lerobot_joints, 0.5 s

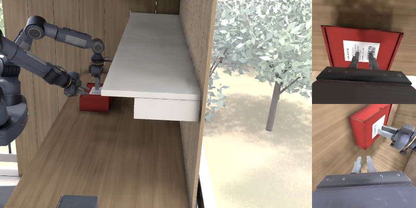R joints 30 16 40 124 -105 -5 -53, 490 -95 147, 63 53 -56, 10 66 74, 15. L joints -48 56 -59 74 26 73 -14, 545 99 102, 0 0 -100, -15 -99 0, 28. Torso joints 466. Base. Camera 579 -1924 836, 13 92 -38, 99 -12 5
{"right_j1.pos": 30.5, "right_j2.pos": 16.3, "right_j3.pos": 40.2, "right_j4.pos": 123.8, "right_j5.pos": -105.0, "right_j6.pos": -4.7, "right_j7.pos": -52.5, "right_grip.pos": 14, "left_j1.pos": -47.7, "left_j2.pos": 55.7, "left_j3.pos": -59.1, "left_j4.pos": 73.8, "left_j5.pos": 26.3, "left_j6.pos": 72.8, "left_j7.pos": -13.5, "left_grip.pos": 26, "t1.pos": 465.8, "forward.pos": 0.0, "left.pos": 0.0, "turn_left.pos": 0.0}

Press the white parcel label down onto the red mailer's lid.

{"right_j1.pos": 28.1, "right_j2.pos": 15.9, "right_j3.pos": 37.6, "right_j4.pos": 123.6, "right_j5.pos": -103.5, "right_j6.pos": -5.3, "right_j7.pos": -53.6, "right_grip.pos": 14, "left_j1.pos": -47.4, "left_j2.pos": 57.5, "left_j3.pos": -57.6, "left_j4.pos": 75.5, "left_j5.pos": 27.3, "left_j6.pos": 69.6, "left_j7.pos": -13.5, "left_grip.pos": 26, "t1.pos": 465.3, "forward.pos": 0.0, "left.pos": 0.0, "turn_left.pos": 0.0}
